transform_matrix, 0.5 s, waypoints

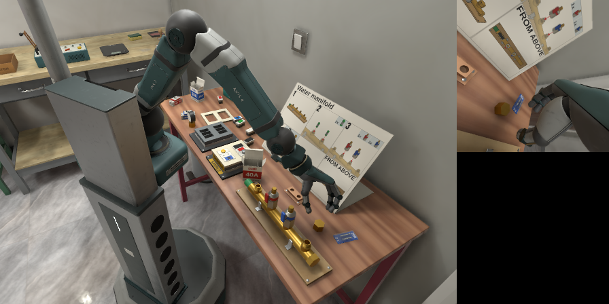R 122 -579 103, -36 -29 -89, 63 -78 0, 46, tips 15 16 124, 21 77 126, 4 77 125. Base. Camera -452 -621 721, 67 40 -62, 51 -86 -1
matrix: 0.690 0.627 -0.362 0.122 0.557 -0.779 -0.287 -0.579 -0.462 -0.004 -0.887 0.103; gripper: 0.046; thumb: 0.015 0.016 0.124; index: 0.021 0.077 0.126; middle: 0.004 0.077 0.125
base: 0.000 0.000 0.000

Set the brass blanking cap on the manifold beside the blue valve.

matrix: 0.674 0.644 -0.362 0.134 0.569 -0.765 -0.304 -0.584 -0.472 -0.001 -0.881 0.044; index: 0.021 0.078 0.126; middle: 0.004 0.078 0.125
